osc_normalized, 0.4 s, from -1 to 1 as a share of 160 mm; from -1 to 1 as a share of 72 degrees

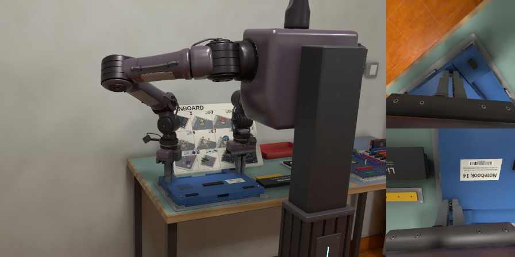R 375 -21 45, 0 -1 -100, -7 100 -1, 7. L 376 275 45, -1 -1 -100, 72 -70 0, 7. Base. Camera -906 702 570, 90 -36 -24, -37 -93 2

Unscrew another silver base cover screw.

[-0.001, -0.005, 0.000, 0.005, 0.006, 0.628, 1.00, -0.005, 0.001, 0.000, 0.006, 0.001, 0.625, 1.00, 0.000, 0.000, 0.000]
